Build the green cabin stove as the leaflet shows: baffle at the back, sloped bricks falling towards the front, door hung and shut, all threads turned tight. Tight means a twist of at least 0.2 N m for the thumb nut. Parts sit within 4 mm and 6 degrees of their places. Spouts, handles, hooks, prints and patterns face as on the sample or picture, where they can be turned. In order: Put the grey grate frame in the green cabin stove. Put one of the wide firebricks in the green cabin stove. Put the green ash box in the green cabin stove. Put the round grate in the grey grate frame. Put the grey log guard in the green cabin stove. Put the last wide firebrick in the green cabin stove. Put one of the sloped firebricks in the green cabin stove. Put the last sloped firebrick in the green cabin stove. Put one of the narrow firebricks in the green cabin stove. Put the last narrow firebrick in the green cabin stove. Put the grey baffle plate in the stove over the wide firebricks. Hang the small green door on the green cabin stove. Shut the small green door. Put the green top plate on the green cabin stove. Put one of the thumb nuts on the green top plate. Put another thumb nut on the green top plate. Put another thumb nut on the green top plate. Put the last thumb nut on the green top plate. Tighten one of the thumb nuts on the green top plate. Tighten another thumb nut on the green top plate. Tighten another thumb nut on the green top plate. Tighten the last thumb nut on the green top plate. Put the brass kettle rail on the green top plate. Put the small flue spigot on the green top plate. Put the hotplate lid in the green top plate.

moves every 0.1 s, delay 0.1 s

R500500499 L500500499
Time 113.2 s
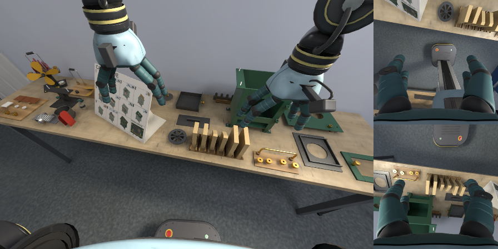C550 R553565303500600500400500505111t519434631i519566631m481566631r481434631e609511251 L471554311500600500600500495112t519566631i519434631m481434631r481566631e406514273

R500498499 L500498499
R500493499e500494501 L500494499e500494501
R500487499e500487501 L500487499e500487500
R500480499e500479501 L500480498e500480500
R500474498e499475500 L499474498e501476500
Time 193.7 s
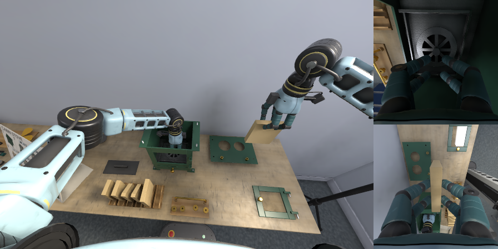C550 R574593322500600500495500400014t519486631i519516630m481515630r481486630e620556264 L489660338501600497505503600022t518520631i519482630m481480630r481519630e432571299

L498432498m500499500r500501500
L496432499500500499500
L490435499m500501500
L474448500501500497500
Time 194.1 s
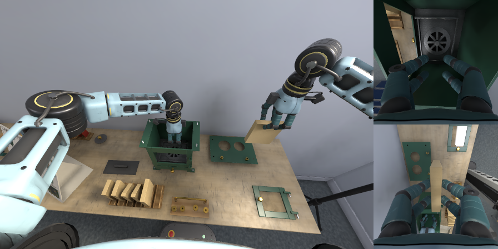C550 R574593322500600500495500400014t519486631i519516630m481515630r481486630e620556264 L488637338502600497505503600027t518522631i519479631m481477631r481522631e426560299

L455463501501501494500
L440478502502501492500
L432486502502501491500e445496469
L430491502503501491500e447498464
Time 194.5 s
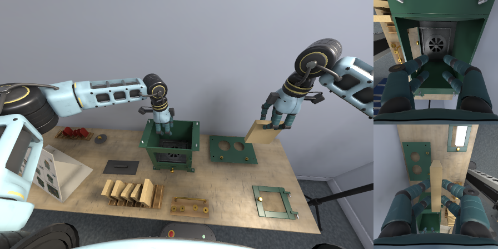C550 R574593322500600500495500400014t519486631i519516630m481515630r481486630e620556264 L479623338506600499505501600027t518522631i519479631m481478631r481522631e411554293

L431492501503501491500
L431493500503501492500
L433496497503500492500
L441509491503500491500
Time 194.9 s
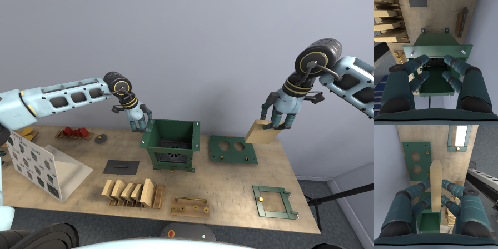C550 R574593322500600500495500400014t519486631i519516630m481515630r481486630e620556264 L456620339517598502507496600027t518522631i519479631m481478631r481522631e394554280

L452524486504501490500
L472542483504501489500
L491554482504501490500
L506559482504501491500
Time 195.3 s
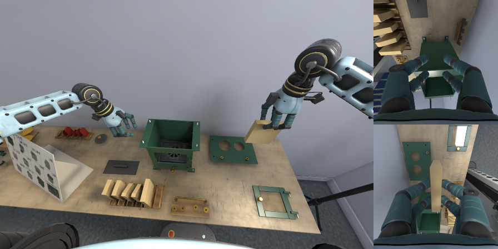C550 R574593323500600500495500400014t519486631i519516630m481515630r481486630e621556264 L436627336530595507507491599027t518522631i519479631m481478631r481522631e384558266

L513559482504501492500
L513551484503500493500
L511541487502500494500
L507525492502500496500
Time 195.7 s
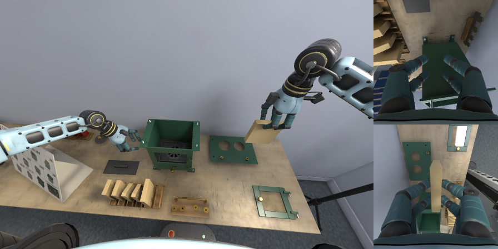C550 R574593323500600500495500400014t519486631i519516630m481515630r481486630e620556264 L438644331539592510507486599028t518522631i519479631m481478631r481522631e383564264

hold
hold
hold
hold
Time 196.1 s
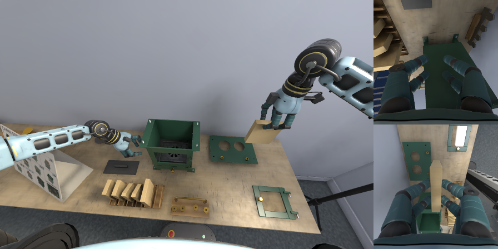C550 R574593323500600500495500400014t519486631i519516630m481515630r481486630e620556264 L440653329543589512506484599028t518522631i519479631m481478631r481522631e384566264

hold
hold
L501499499
hold
hold
L501499499
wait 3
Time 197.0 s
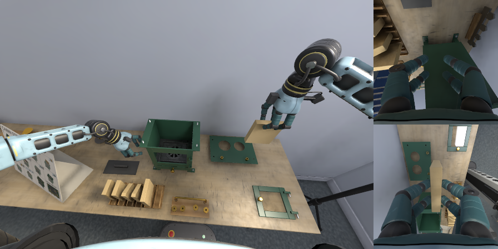C550 R574593323500600500495500400014t519486631i519516630m481515630r481486630e620556264 L441653329543589512506484599028t518522631i519479631m481478631r481522631e384566264

B502502500
B510507500
B522515499
B533522498
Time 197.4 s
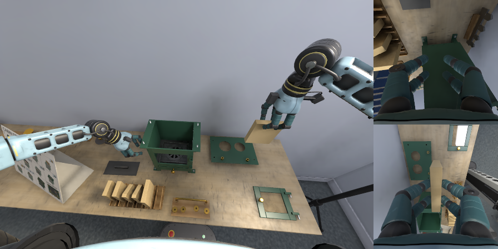C550 R574593323500600501495501400014t519486631i519516630m481515630r481486630e620557265 L440652330543590512506484598028t518522631i519479631m481478631r481522631e383566265

B540528498
B545531498
B547533498
B545531498
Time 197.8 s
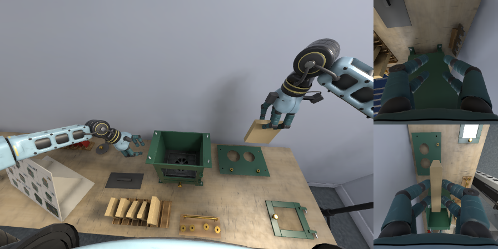C550 R574593323500600500495500400014t519486631i519516630m481515630r481486630e622556261 L441653329543589511506484599028t518522631i519479631m481478631r481522631e386566261

B540527498
B531521498
B520514499
B509506500
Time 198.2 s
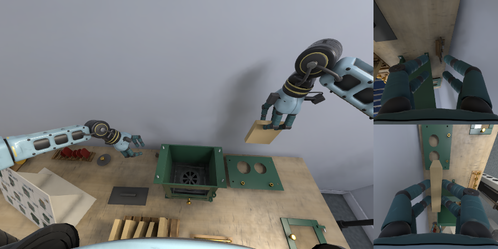C550 R575593322500600500495500400014t519486631i519516630m481515630r481486630e622556261 L441653328543589511506485599028t518522631i519479631m481478631r481522631e385566261

hold
hold
hold
hold
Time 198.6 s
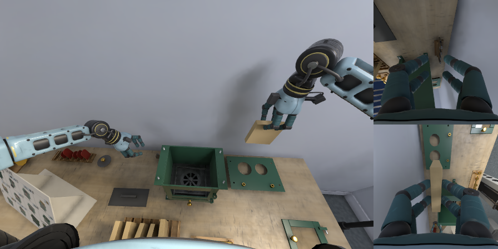C550 R574592322500600500495500400014t519486631i519516630m481515630r481486630e621556264 L441652329543589512506484599028t518522631i519479631m481478631r481522631e383566264

hold
hold
hold
hold
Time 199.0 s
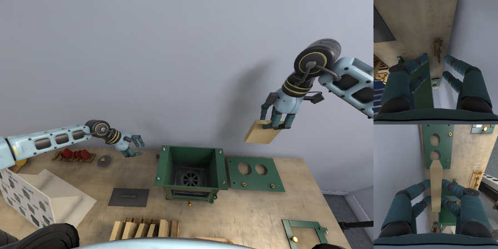C550 R574593322500600500495500400014t519486631i519516630m481515630r481486630e621556264 L441653329543589511506484599028t518522631i519479631m481478631r481522631e384566264

hold
hold
hold
L511508505m500501500
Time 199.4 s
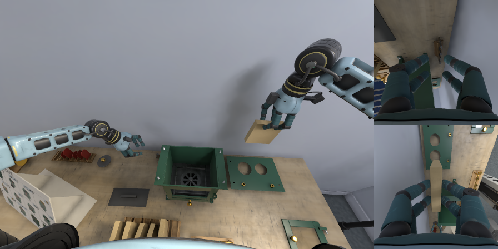C550 R574593323500600500495500400014t519486631i519516630m481515630r481486630e620556264 L441653329543589512506484599028t518522631i519479631m481478631r481522631e384566264

L523517510t500496499i500505499m500506498r500495499
L536526515500499500500t500499500i500500501m500501500r500501500
L543532518i500500501r500499500
L545534520m500498501r500501501
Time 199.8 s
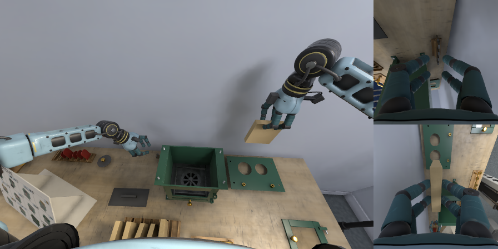C550 R574593323500600500495500400014t519486631i519516630m481515630r481486630e620556264 L449659333543589511506485599024t518520631i519480631m481481631r481521630e388569270

L542535518i500499500
L529534512501499500500m500499500
L515531505
L505522501
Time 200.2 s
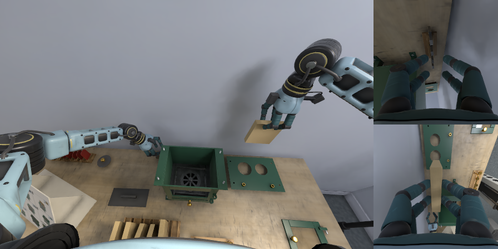C550 R574593322500600500495500400014t519486631i519516630m481515630r481486630e620556264 L461670339543589511506485599026t518521631i519479632m481480631r481521631e400577281

hold
L499503499
hold
hold
